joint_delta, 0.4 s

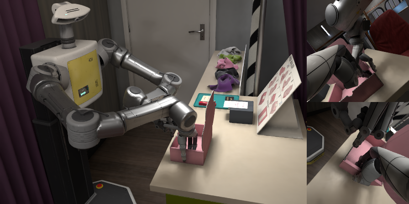R joints 70 46 -68 94 97 -67 -39, 651 -115 879, 2 -18 -98, -9 98 -18, 11, tips 16 33 134, 25 60 135, 6 61 134, -11 61 131. L joints 62 20 -79 116 -4 -99 90, 594 -94 959, 49 -6 -87, -86 10 -50, 0, tips 23 -48 87, 20 -44 131, 6 -47 80, -11 -43 72. Torso joints 692. Base. Camera 995 -1055 1581, -41 81 -41, 91 42 -7

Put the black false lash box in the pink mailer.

R535528526521537469524518t499494500i500512500m500511501r500512500 L490624591617643506447500t500500500i499492503m500500500r500500500 T501 B500500500
